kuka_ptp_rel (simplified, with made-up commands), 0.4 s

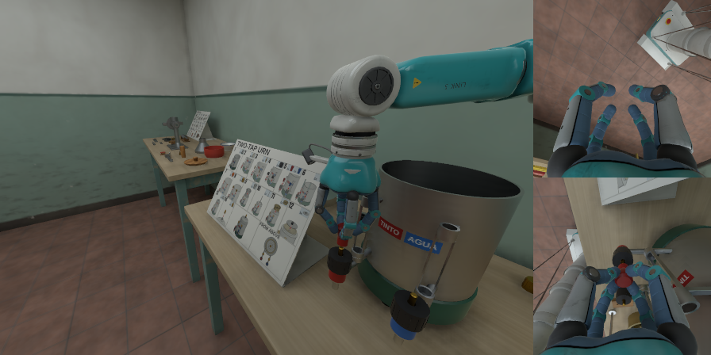R joints 49 73 -58 129 -102 86 18, 335 -303 199, -3 -2 -100, -67 -74 3, 17, tips 0 -12 123, 16 0 122, 0 18 123, -14 0 123. L joints 61 88 -49 125 -80 92 -43, 354 354 332, 0 -1 -100, -10 -100 1, 30, tips 0 22 123, 22 0 123, 0 -22 123, -22 0 123. Torso joints 503. Base. Camera 156 -47 396, 80 -48 -35, -51 -86 0

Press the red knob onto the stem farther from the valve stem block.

R: PTP_REL {A1 -0.73, A2 -0.52, A3 -0.55, A4 -0.42, A5 -1.20, A6 -0.53, A7 -0.07}
R: GRIP(1.8)
L: GRIP(30.4)
